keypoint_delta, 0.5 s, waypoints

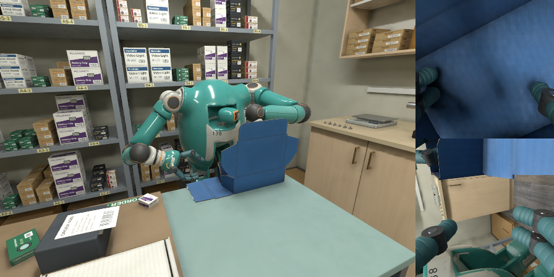R -53 356 735, 86 41 29, -39 91 -14, 55, tips 0 -37 146, 12 36 147, -12 35 147. L 176 368 695, 0 96 -28, -99 4 16, 92, tips 0 55 146, 12 -54 146, -12 -54 147. Base. Camera 392, -1 30 95, 100 3 0

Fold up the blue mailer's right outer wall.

R490513491501497505498505502t500501500i500500500m500500500 L500514500496500501505500499t500500500i500501501m500500500 B500500500
